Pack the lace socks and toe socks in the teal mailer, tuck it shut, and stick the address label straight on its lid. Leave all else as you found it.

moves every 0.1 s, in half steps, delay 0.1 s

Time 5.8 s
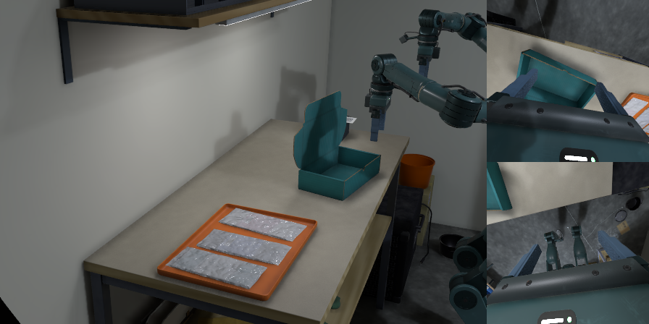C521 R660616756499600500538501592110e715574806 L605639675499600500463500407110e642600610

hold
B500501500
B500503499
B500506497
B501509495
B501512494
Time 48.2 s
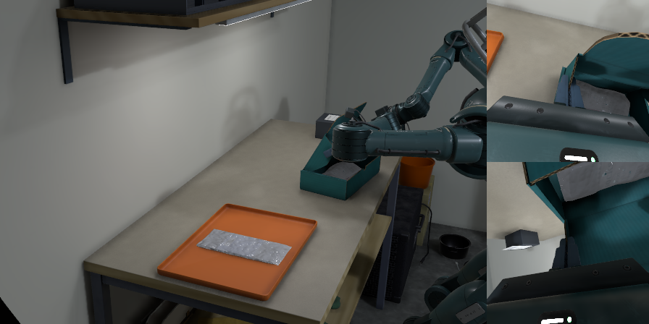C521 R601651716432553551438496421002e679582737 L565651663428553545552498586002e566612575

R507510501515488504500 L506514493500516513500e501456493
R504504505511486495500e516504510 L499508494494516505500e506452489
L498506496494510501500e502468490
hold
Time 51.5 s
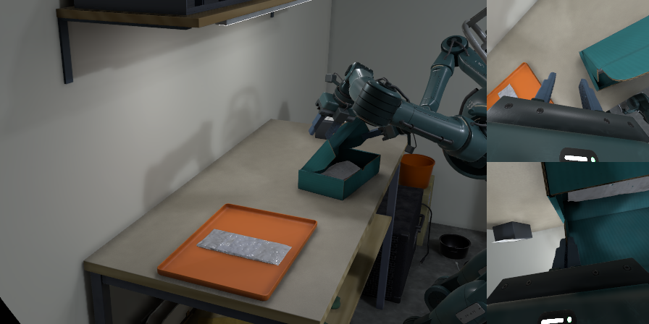C521 R603654716425544549447504415002e680586739 L556629650460586530591532527045e575583557

L511474557477532497500
L519482566479532497500
L528488571479532497500
L533492571480532496500
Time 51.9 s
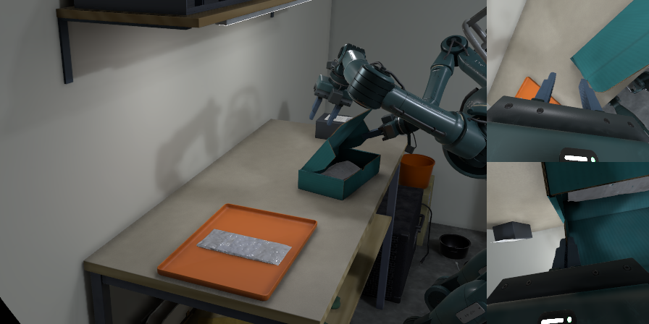C521 R603654716425544549447504415002e680585739 L559623663468592524595533500045e575577573

L540498567482532495500
L545504563481532493500
L549506563483532492500
L553508562483532492500e523502579
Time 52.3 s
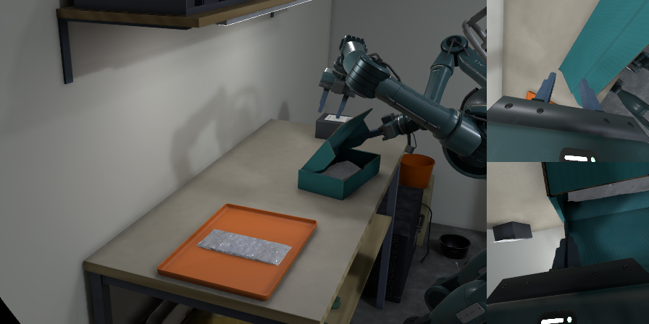C521 R603654716425544549447504415002e680585739 L568623678478596516592526472045e577576592

L552510560485534491500e527504578
L553512557487532491500
L552518536490524493500
L549528511494516496500
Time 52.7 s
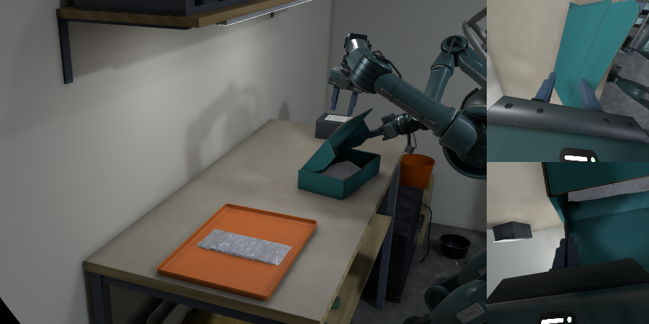C521 R603654716425544549447504415002e680586739 L580625691487599509584516448045e582577610

L541538490494508492500
L534546482491502486500
L520552486486500480500
L508556494483500477500
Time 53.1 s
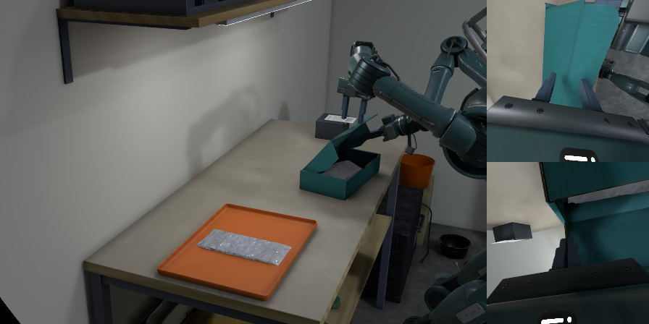C521 R604654716424544549448504415002e680586739 L588633689495600504582506443045e582580612

L496550502484500479500
L492540506487498482500
R499496498500500500500 L491528504492498488500
hold
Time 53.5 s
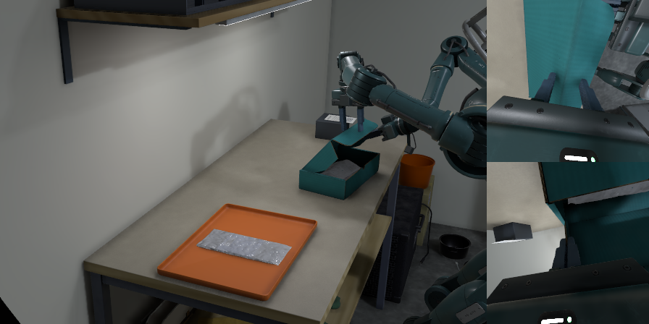C521 R603654716425544549447504415002e680586739 L588640689512599492581486443046e582588618

hold
hold
hold
R501496497500500500520
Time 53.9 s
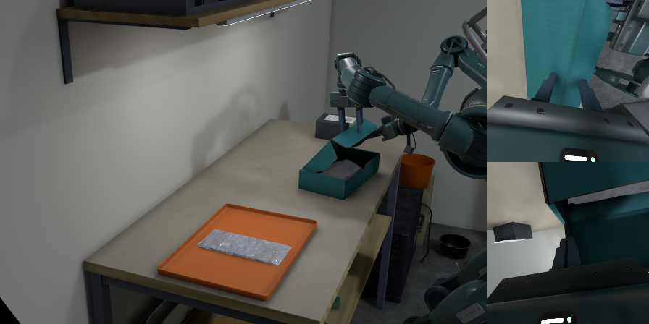C521 R603654716425544549447504415002e680586739 L588641689513599491581485443046e582589619

hold
hold
hold
R502504499499500498500
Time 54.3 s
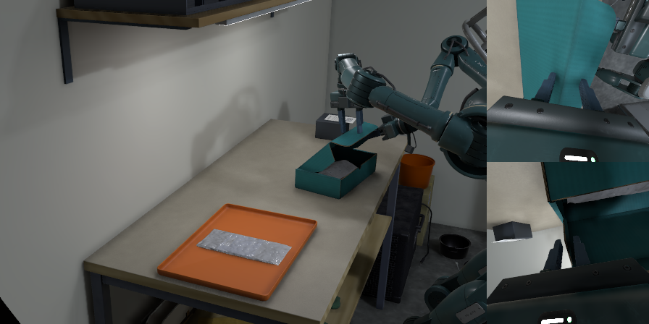C521 R603653716425544549447504415022e680586739 L588642689512599491581485443046e582590619

R514506491492500488500e518506510
R529508482485500478500e532506516
R539510480481498473500e535492510
R540510486480500472500e539480508
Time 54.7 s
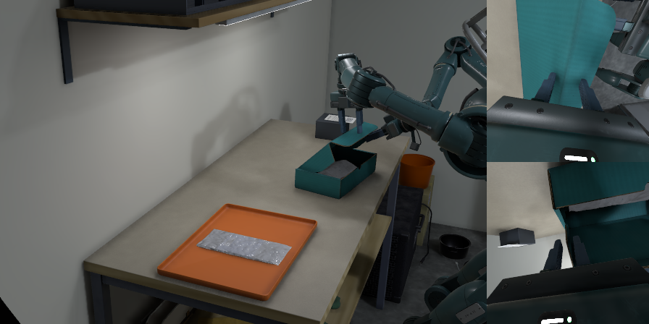C521 R608655713430555545447503415022e683586740 L588642689512599492581485443046e582590619

R542506516479500470500e571500520
R540500548480500472500e597526530
R508494565477498478500e586530524
R469488567474496481500
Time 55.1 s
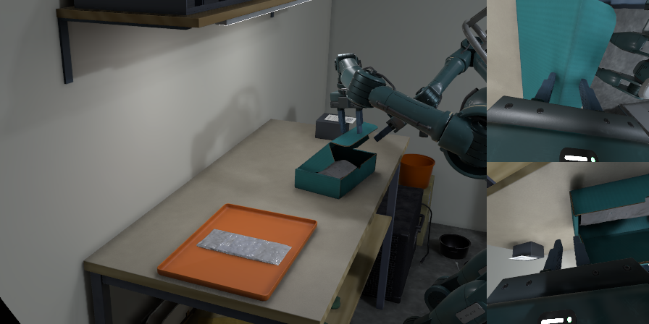C521 R616655719444575535448501415022e698587744 L588642689512599492581485443046e582590619

R445484567473496484500
R435480565474496486500
R431482556474496486500
R432488543473498484500
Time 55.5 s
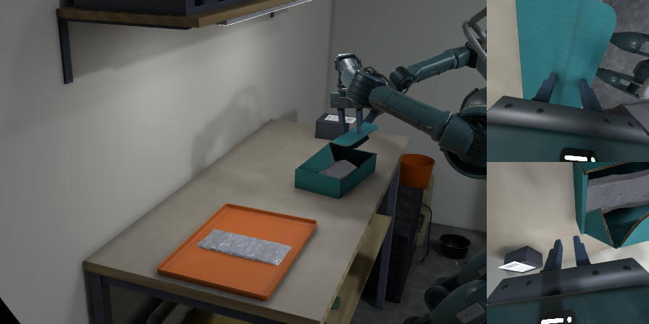C521 R604651734453586517450489414022e702589745 L588642689512599492581485443046e582589619

R427498523473498484500
R426508501474496486500
R423516476475498485500
R423524458475498483500
